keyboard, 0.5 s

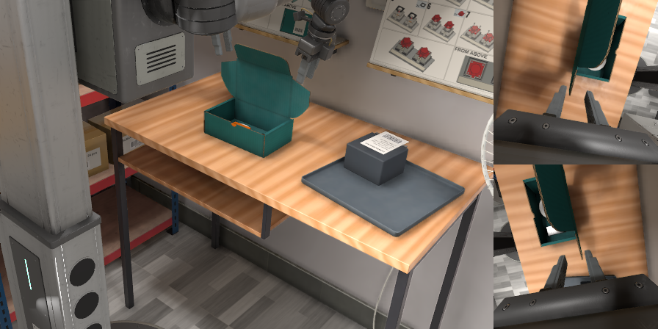R 183 567 1433, -18 96 20, 62 -5 79, 35. L -40 566 1612, 21 97 -15, -62 1 -79, 35. Base. Camera 1584, 2 51 86, 100 -5 0

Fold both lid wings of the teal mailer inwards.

R> d3 f41 w9 L> d3 f41 w7 i1 l1
